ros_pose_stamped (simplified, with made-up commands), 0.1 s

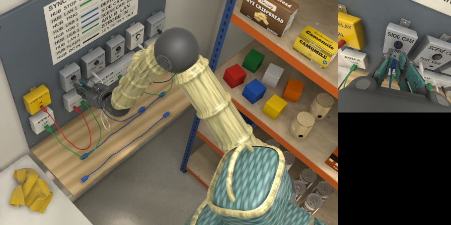R 856 -195 321, 89 -5 -45, -6 -100 0, 16. Base. Camera 41 466 1696, 30 -48 -82, -76 -65 11
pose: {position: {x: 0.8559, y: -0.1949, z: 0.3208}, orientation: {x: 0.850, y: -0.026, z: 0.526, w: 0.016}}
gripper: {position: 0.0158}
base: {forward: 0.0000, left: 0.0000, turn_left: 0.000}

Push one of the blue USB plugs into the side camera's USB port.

pose: {position: {x: 0.8588, y: -0.1944, z: 0.3185}, orientation: {x: 0.847, y: -0.034, z: 0.530, w: 0.019}}
gripper: {position: 0.0000}
